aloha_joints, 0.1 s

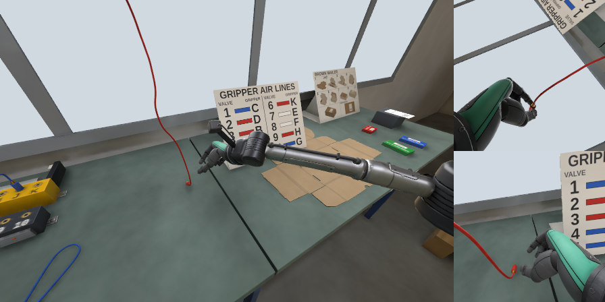R joints 93 36 -88 101 52 -40 93, 594 57 87, 0 67 -74, 100 1 1, 17, tips 15 25 124, 15 69 125, 6 43 74, -10 40 66, -21 39 60. L joints 146 35 -92 89 59 -80 -15, 618 188 517, 61 72 -34, -76 65 0, 3, tips 15 -34 125, 16 -59 126, 7 -45 64, -10 -43 57, -21 -41 52. Torso joints 170. Base. Camera 191 -4 429, 81 -4 -58, -4 -100 1
[2.551, 0.618, -1.600, 1.556, 1.027, -1.399, -0.257, 0.03, 0.015, -0.034, 0.125, 0.016, -0.059, 0.126, 0.007, -0.045, 0.064, -0.010, -0.043, 0.057, -0.021, -0.041, 0.052, 1.626, 0.628, -1.539, 1.759, 0.912, -0.698, 1.627, 0.17, 0.015, 0.025, 0.124, 0.015, 0.069, 0.125, 0.006, 0.043, 0.074, -0.010, 0.040, 0.066, -0.021, 0.039, 0.060, 0.170, 0.000, 0.000, 0.000]

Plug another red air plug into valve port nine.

[2.567, 0.606, -1.603, 1.528, 1.041, -1.395, -0.274, 0.00, 0.016, -0.042, 0.122, 0.017, -0.050, 0.123, 0.007, -0.045, 0.064, -0.010, -0.043, 0.057, -0.021, -0.041, 0.052, 1.629, 0.626, -1.539, 1.762, 0.903, -0.713, 1.638, 0.18, 0.015, 0.024, 0.124, 0.015, 0.069, 0.125, 0.006, 0.043, 0.074, -0.010, 0.040, 0.066, -0.021, 0.039, 0.060, 0.170, 0.000, 0.000, 0.000]
